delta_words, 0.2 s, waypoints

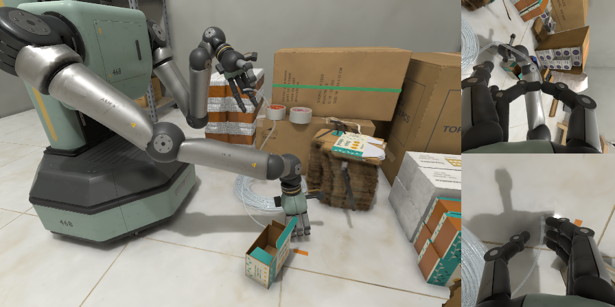R 206 574 569, 20 98 -6, -2 -6 -100, 26, tips 0 -22 145, 23 21 147, 0 21 147, -23 21 147. L 62 147 692, 50 58 -64, 9 -78 -62, 0, tips 0 13 130, 23 -78 145, 0 -2 132, -23 -78 145. Camera 603, -1 46 89, 100 3 0

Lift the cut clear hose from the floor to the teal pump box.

R right 1 down 5 open 1t500500500i500500500m500500500r500500500 L down 1 away 1 tipaway 1 cw 1 tipright 2t500493496i500500500m500512492r500500500
